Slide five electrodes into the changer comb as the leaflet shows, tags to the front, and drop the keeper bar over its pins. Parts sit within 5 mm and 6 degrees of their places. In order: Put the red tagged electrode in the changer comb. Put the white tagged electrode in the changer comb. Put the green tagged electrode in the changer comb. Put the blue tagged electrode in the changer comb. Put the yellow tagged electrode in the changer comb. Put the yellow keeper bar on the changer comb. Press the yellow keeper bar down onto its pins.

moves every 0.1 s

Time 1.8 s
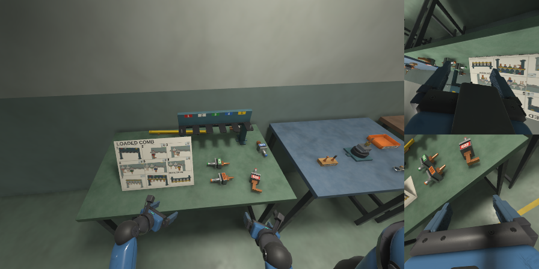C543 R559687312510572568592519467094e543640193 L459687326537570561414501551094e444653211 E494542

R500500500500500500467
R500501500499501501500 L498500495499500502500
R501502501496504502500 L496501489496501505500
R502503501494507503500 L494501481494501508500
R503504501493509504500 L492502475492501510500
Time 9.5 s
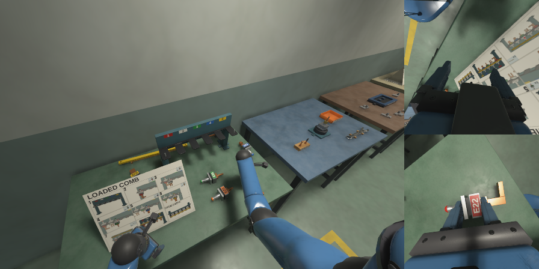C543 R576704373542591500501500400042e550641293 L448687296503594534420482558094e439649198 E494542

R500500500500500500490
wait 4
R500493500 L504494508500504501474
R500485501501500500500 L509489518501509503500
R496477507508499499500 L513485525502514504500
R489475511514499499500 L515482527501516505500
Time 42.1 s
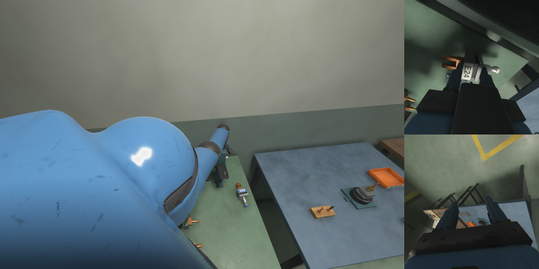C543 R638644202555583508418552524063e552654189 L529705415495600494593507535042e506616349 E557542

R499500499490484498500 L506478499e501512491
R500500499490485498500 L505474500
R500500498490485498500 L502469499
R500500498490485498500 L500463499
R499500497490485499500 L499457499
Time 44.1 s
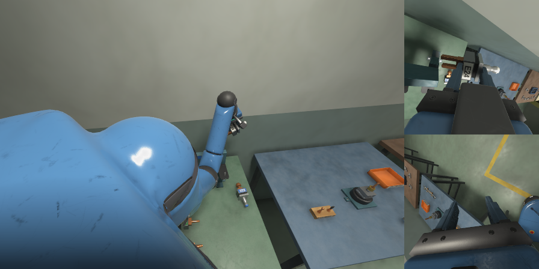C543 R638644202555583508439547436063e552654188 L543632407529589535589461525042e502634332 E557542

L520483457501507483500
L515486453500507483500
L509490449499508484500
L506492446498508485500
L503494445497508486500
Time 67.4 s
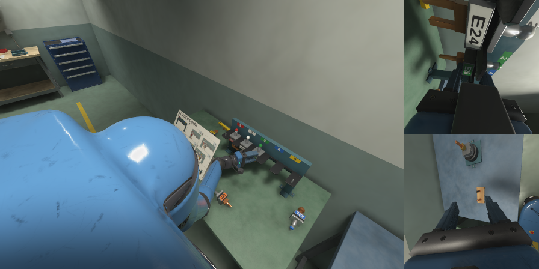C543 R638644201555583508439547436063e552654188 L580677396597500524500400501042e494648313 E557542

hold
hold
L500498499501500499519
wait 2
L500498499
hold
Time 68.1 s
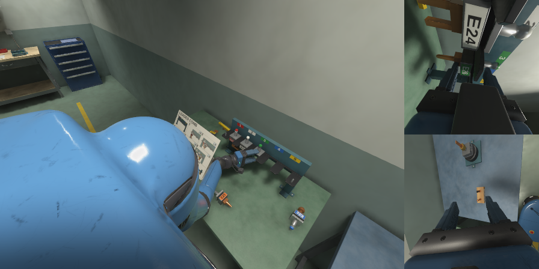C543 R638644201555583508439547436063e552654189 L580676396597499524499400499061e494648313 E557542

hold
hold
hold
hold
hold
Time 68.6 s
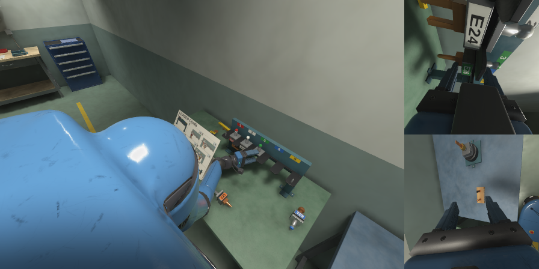C543 R638644201555583508439547436063e552654189 L580676396597499524499400500061e494648313 E557542

L487500495
L475499492501501502500
L475497488504503506500
L480494486507505511500
L486494487508506514500
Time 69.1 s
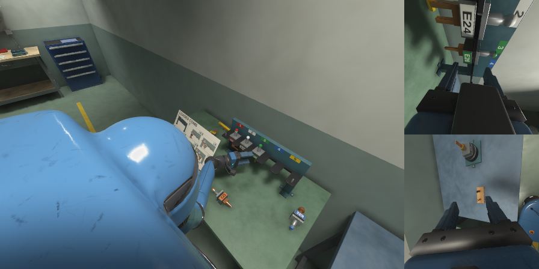C543 R638644201555583508439547436063e553654189 L570675391598507520508401493061e489651306 E557542

L490494490508505515500
L492494494508504515500
L492494496508503515500
L491492498508502516500
L490490500508501516500
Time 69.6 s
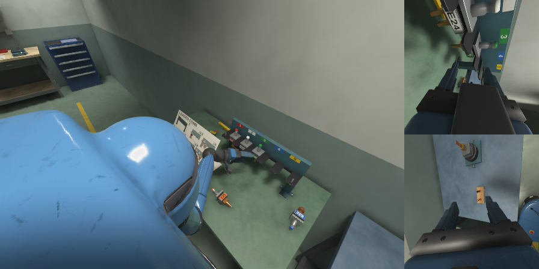C543 R638644201555583508439547436063e552654189 L564671388592535517538411475061e487653302 E557542

L491488502508501515500
L493486504508501515500
L495482506509501515500
L497479507509502515500
L499476507509502515500
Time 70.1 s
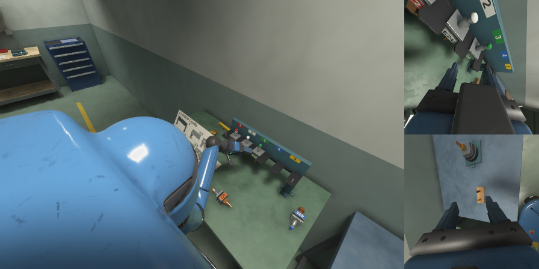C543 R638644201555583508439547436063e552654189 L561663391581555522559429461061e489652304 E557542

L502473507509503515500
L505470507508504515500
L507468507508504515500
L507467506509504515500
L506466505509504515500
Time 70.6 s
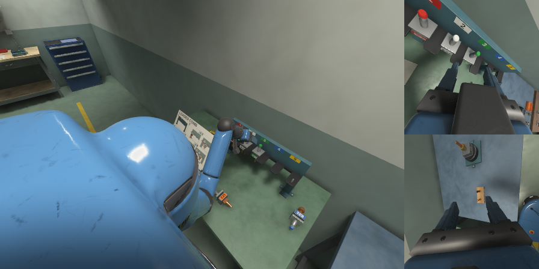C543 R638644201555583508439547436063e552654189 L564645395562572530573459445061e497646315 E557542

L504466504509503515500
L502467504510502515500
L500467504510502514500
L499468504509501514500
L499471503509501513500
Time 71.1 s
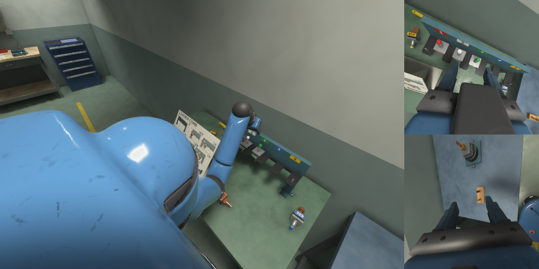C543 R638644201555583508439547436063e552654189 L565626397543580542578491438061e508638325 E557542

L501474503508502512500
L501481502506502509500
L501488501504501505500
L500494500
hold
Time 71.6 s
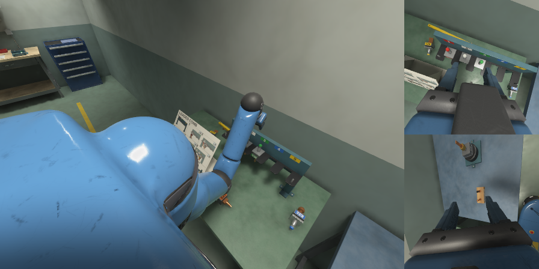C543 R638644201555583508439547436063e552654189 L565619397535580548577506436061e515633328 E557542

L499500500500500500500
hold
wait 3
E498500
E483500
E456500
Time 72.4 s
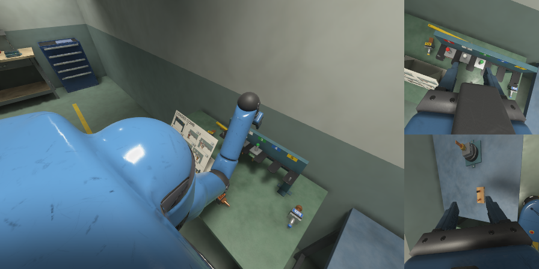C543 R638644204555583509440547435063e553654190 L562619399534580549578506437061e513633328 E556542

E422500
E393500
E372500
E365500
E371500
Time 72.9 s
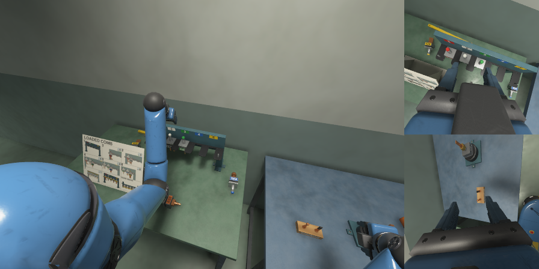C543 R624644293539583540490547412063e564654230 L446619403498580559600506496061e449633317 E520542

E391500
E422500
hold
hold
hold
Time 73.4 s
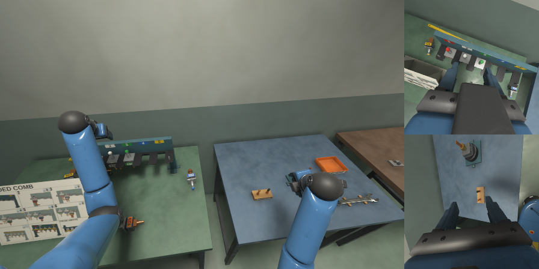C543 R594644331523583551520547414063e558654252 L390619376478580555595506529061e421633296 E500542

L500499500
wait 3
B500501500
B500507500
B499516500
B499524500
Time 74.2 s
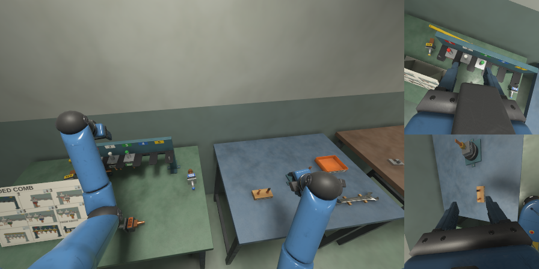C543 R593644331523583551520547414063e555654252 L389619376478580555595506530061e418633296 E500542

B499532500
B498539500
B497545500
B498549500
B498552500
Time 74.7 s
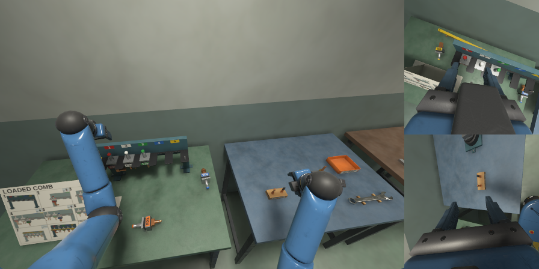C543 R594644331523583551520547414063e558654253 L389619376478580555595506530061e421633296 E500542

B498553500
B497553500
B498551500
B498548500
B498543500
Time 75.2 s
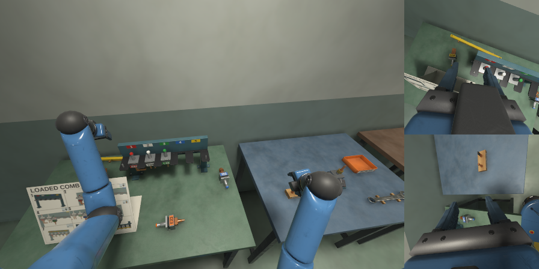C543 R594644331523583551521547414063e559654253 L390619376478580555595505530061e422633296 E500542

B498538500
B499530500
B499522500
B499513500
B500506500
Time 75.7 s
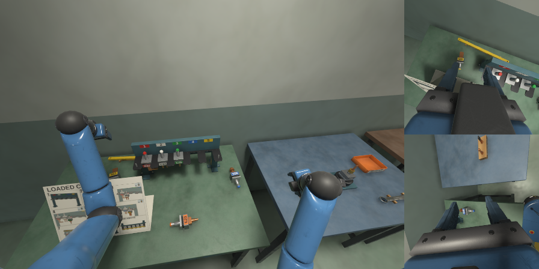C543 R595644331523583551521547414063e560654252 L390619376478580555595505530061e422633296 E500542

B505507503
B512516509
B518526515
B523535520
B527541523
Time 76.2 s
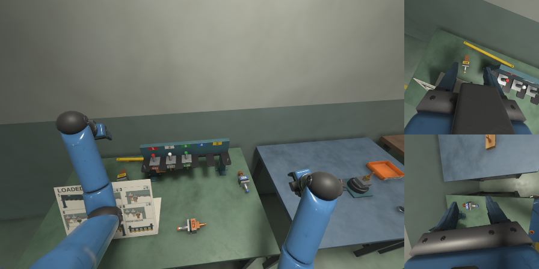C542 R593644332522583551520548414063e556655253 L389618376477580556595506530061e419633297 E500542

B529543524
B528541523
B525536520
B519528516
B513519511
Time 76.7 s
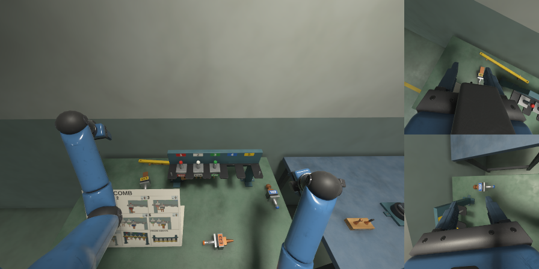C543 R595644331524583551521547414063e560654251 L390620375478581555595505530061e423633294 E500542

B506509505
hold
hold
hold
hold
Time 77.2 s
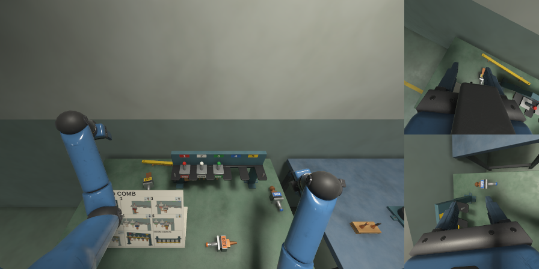C543 R594644332523583551520547414063e558654253 L389619376478580555595506530061e420633296 E500542

hold
hold
hold
hold
hold
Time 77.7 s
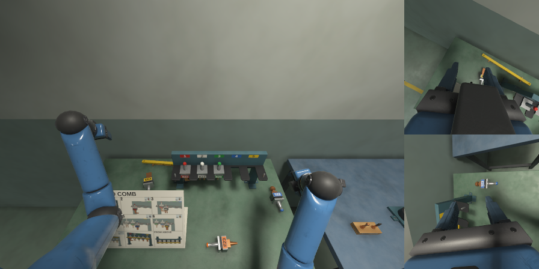C543 R594644331523583551520547414063e559654252 L390619376478580555595505530061e422633295 E500542

R506511505497500503500
R509523512493500506500
R512532517489501508500
R514537520487501510500
R515541520487501511500
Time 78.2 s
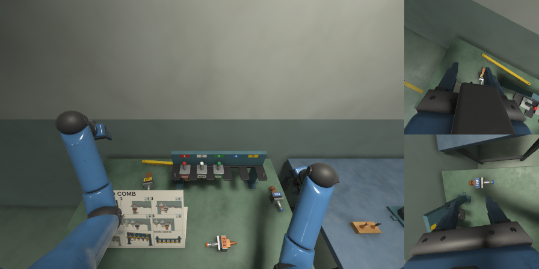C543 R599657338513592537514536408063e563652260 L389619376478580555595505530061e421633296 E500542

R515541518487501511500
R515538516487501511500
R515535515487501511500
R515531515487501511500
R514528513488501511500
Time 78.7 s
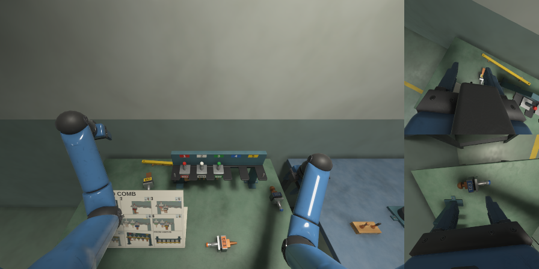C543 R607677347493599515507516402063e574645275 L389619376478580555595505530061e421633296 E500542

R510527509489501510500
R506527506491501509500
R502522503494501505500
R499515500498501502500
R498507499
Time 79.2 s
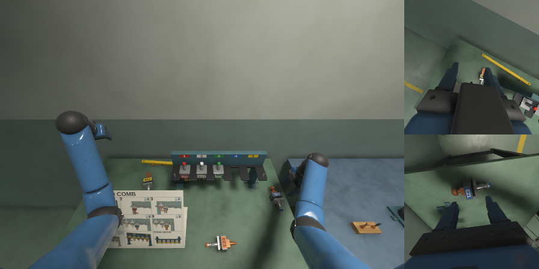C543 R610692350477597499504500400063e581637283 L389619376478580555595506530061e421633295 E500542

hold
hold
hold
hold
hold
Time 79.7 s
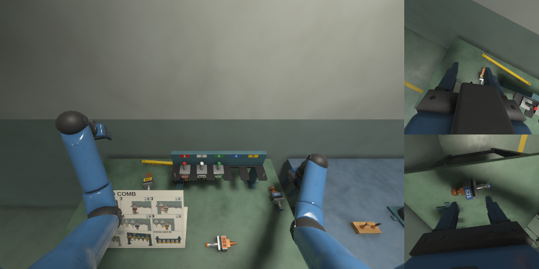C543 R610692350477597499504500400063e581638283 L389619376478580555595506530061e421633296 E500542

hold
R499500500
R499500501
hold
hold
hold
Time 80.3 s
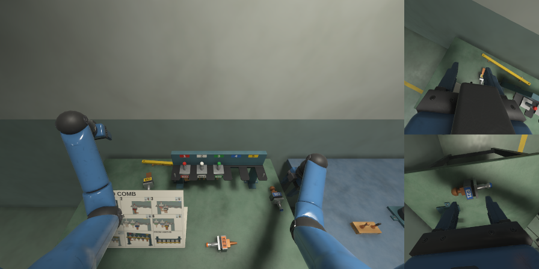C543 R610692351477597499504500400063e581638284 L389619376478580555595506530061e421633296 E500542

R496515500
R492530500
R491534500499499500500
R492532500
R494527500
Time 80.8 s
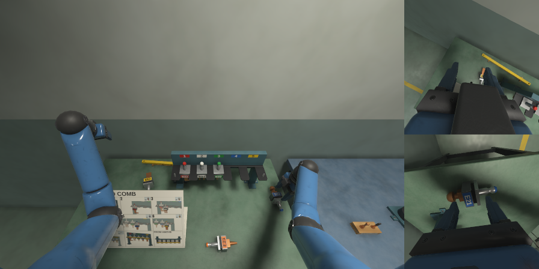C543 R607705351477597498505499400063e579638284 L389619376478580555595506530061e421633296 E500542

R496520499501501500460
R498512499501500500460
R499506499500500500460
hold
R499500500500500500460
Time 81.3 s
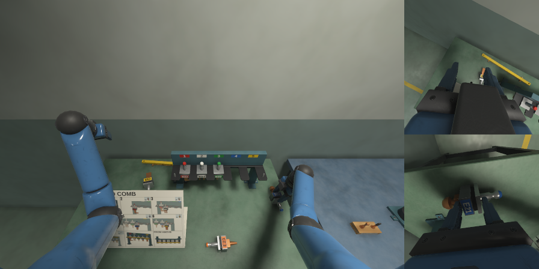C543 R605713351477597498504499400047e579637285 L389619376478580555595506530061e421633296 E500542

R499499500500500500460
R499499500500500500490
R500499500500500500490
R500499500500500500490
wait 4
R499499500
hold
hold
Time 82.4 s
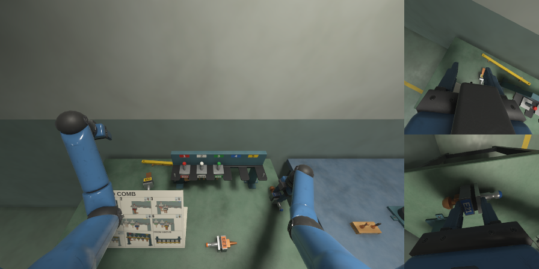C543 R605713351477597498504499400042e579638285 L389619376478580555595506530061e421633296 E500542

R499491500 L500504500500498499500
R499483499500499499500 L501508501499495498500
R502477495501493495500 L501511501499494498500
R503475487500488492500 L501513500500493497500
R502481483499485491500 L503514499500492496500
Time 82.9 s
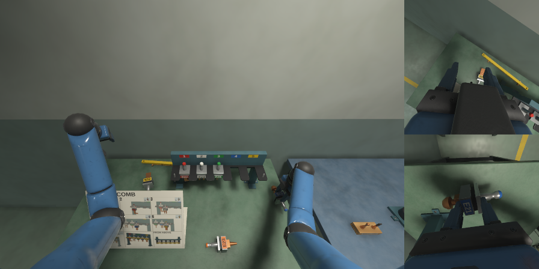C543 R606705346486599495517497402042e575641280 L390625376476582552592502540061e423634294 E500542

R502489483499485491500 L504514499499491497500
R501494483498485490500 L504514500499492497500
R501494484498485490500 L505513502499492497500
R500493485498485490500 L505513502499492497500
R499493485497485490500 L505514501499492496500
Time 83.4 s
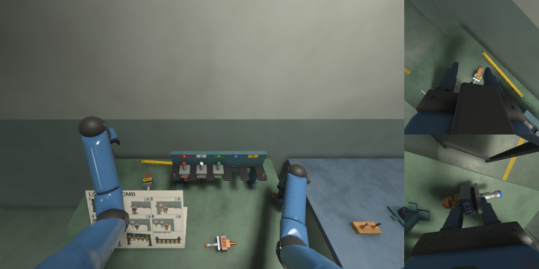C543 R606704338508599489544487411042e568647272 L393633378473585546584498554061e426636293 E500542

R497493485497486490500 L505514500499492496500
R496492486497486489500 L504514500499492497500
R495491487497486489500 L504514501500492497500
R494491489497486489500 L504514501500492497500
R493492490497486488500 L504514501499491497500
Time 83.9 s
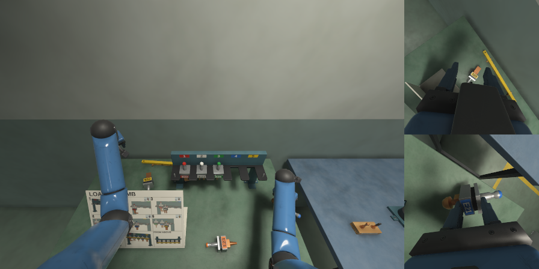C543 R604701331531594488562470428042e560652263 L397641379471587540574494567061e429637293 E500542

R491492492497486488500 L504514501499491497500
R490491493498486488500 L503514501499492497500
R489490494498487488500 L501515500499492498500
R488490495498487488500 L501515500500492498500
R487491497499486488500 L501515500500492497500
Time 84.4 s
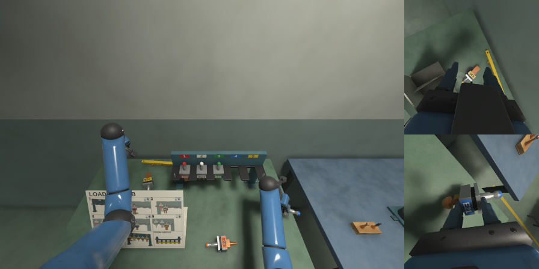C543 R598698328554584495570452448042e554654253 L398650380470589533562492578061e431637293 E500542

R486491497499486488500 L500516500499492497500
R485491497499487487500 L499516500499492498500
R485491499500487487500 L499516500499491498500
R485492499501487488500 L500516500499491497500
R486492499501488489500 L501513500500493497500
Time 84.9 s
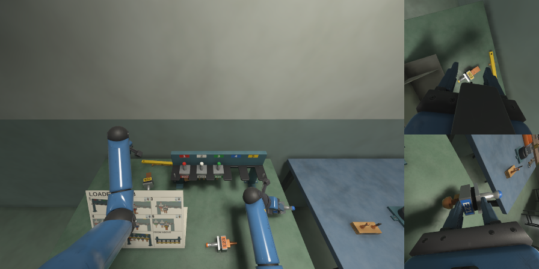C543 R591695328571570511569435467042e551656242 L399659381469592526548491588061e432637293 E500542

R487493498500490491500 L501510500500495498500
R490494499501493493500 L501507499500496499500
R494495499501495495500 L500505499500497499500
hold
R498496499
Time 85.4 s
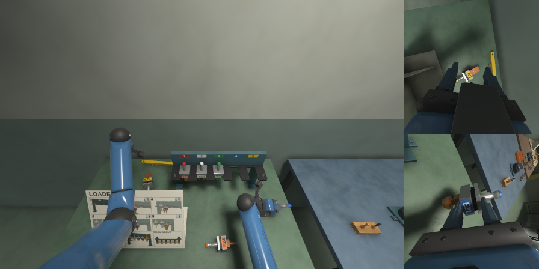C543 R587694328574564518567430474042e551656238 L399662381470592524542490590061e432637294 E500542

R498497498501500498500 L500499499500500500500
hold
L499499499
L499500499
R497495499500498497500 L499502499500499500500
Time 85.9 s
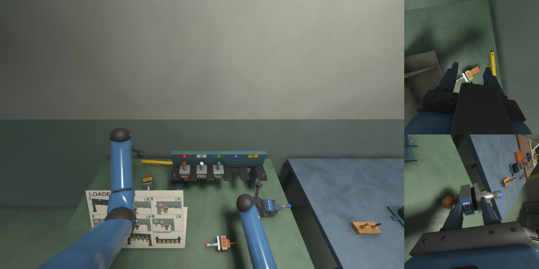C543 R587694328575563519566430474042e551656237 L399662381469592524542491590061e432637294 E500542

R494494500501496495500 L500504499500497499500
R491494500502494493500 L501506499499496498500
R489493499502491491500 L502509499499495498500
R486492500502488489500 L504511500500493498500
R483491500503486488500 L505513500499492498500
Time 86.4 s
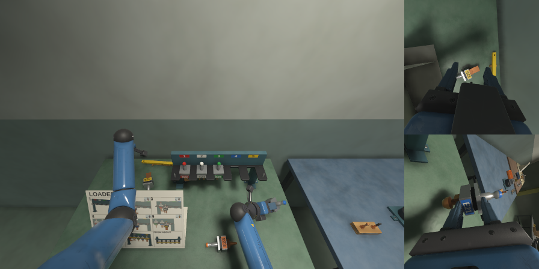C543 R582693329579553531560422482042e552656232 L401667381470593520534491594061e432636294 E500542

R482490501503486488500 L506512499499492497500
R483489501503486489500 L507512499499492497500
R483489502504485489500 L508512500499492497500
R482489503504485488500 L510511500499492497500
R482488503504486489500 L511510499499491497500
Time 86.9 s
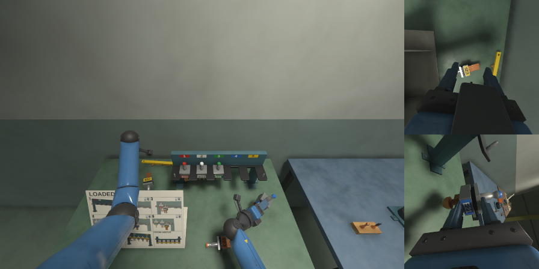C543 R572688330575535556546411494042e556655224 L405674382472595513518492598061e434635297 E500542

R482487503504486489500 L512509499499491498500
R482486503505485489500 L512509499499492498500
R481486503505485489500 L513510499499492497500
R480486503505485489500 L514509498498492497500
R480486503504485490500 L514509498498492498500
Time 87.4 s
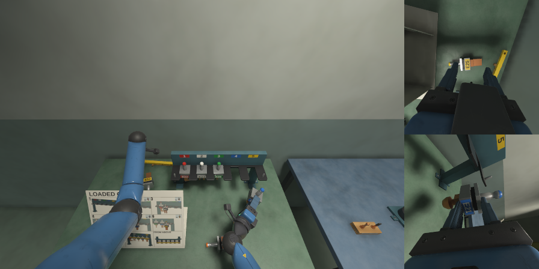C543 R562683333560518578529404499042e561653217 L412680381475597505501495600061e436633299 E500542

R479486503504485490500 L514509498499492499500
R479486503504485489500 L514510498499491499500
R478487503504485489500 L514511497498491498500
R478488503504486489500 L514512497498492498500
R478489505503487490500 L512514497499493499500
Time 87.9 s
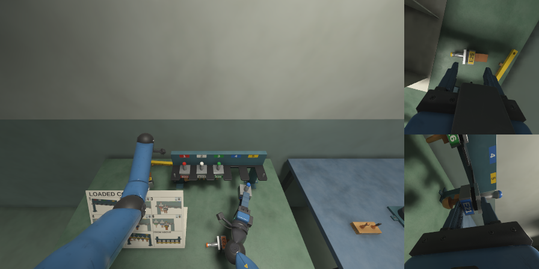C543 R550677336537505593510400502042e564652213 L421686380477597498484498599061e439631302 E500542

R481491506503489491500 L509515497499494499500
R488493509503492494500 L504512497
R494495510502496496500 L501507498500499500500
R498495506502499498500 L500504498
R499495501
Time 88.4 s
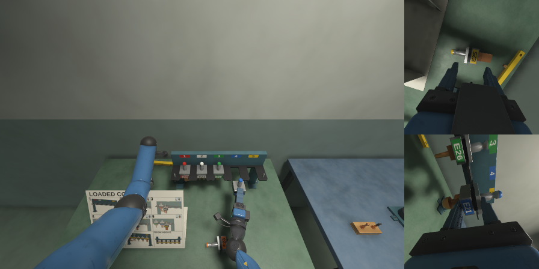C543 R544676340525502597499400502042e562652213 L423692379478597495479500598061e440631302 E500542

hold
hold
R500496499503500500500
hold
L499499499
hold
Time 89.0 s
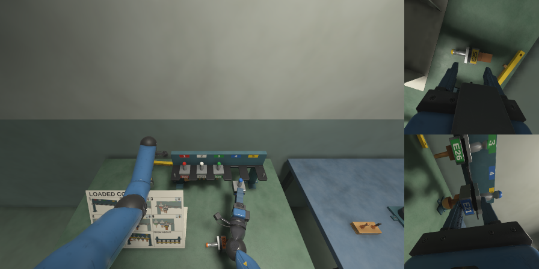C543 R544676340525501597500400501042e562652214 L423692380478597496479500598061e440631302 E500542

hold
hold
R499495498503500500500
R499495497 L499498498
hold
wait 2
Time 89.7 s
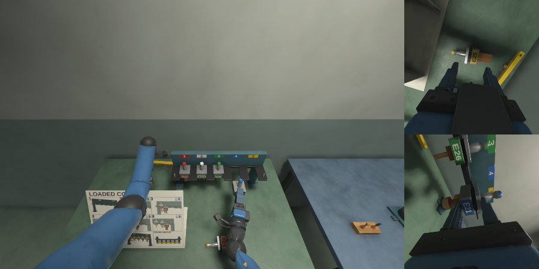C543 R544676340525500597500400500042e562652214 L423692379478597496479500598061e440631302 E500542

R498498503
R496499507
R497499509
R499497510
R500496512
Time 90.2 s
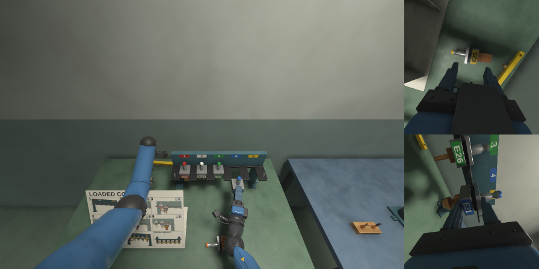C543 R543677343525500597500400500042e560653217 L423692379478597496479500598061e440631302 E500542

R500496515 L500499499
R499496519
R499496522
R500495524
R500496523
